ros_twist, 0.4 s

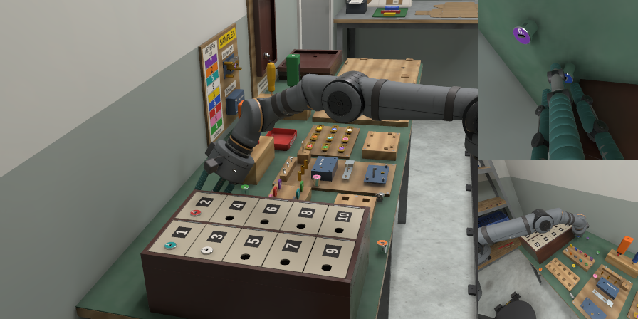R 853 -28 37, 48 29 -83, -72 -41 -56, 35. Base. Camera 315 1107 755, 31 -85 -41, -95 -32 -6

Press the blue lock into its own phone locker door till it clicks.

twist: {linear: {x: -0.001, y: 0.001, z: -0.011}, angular: {x: 0.00, y: 0.00, z: 0.00}}
gripper: {position: 0.035}
cmd_vel: {linear: {x: 0.000, y: 0.000}, angular: {z: 0.000}}
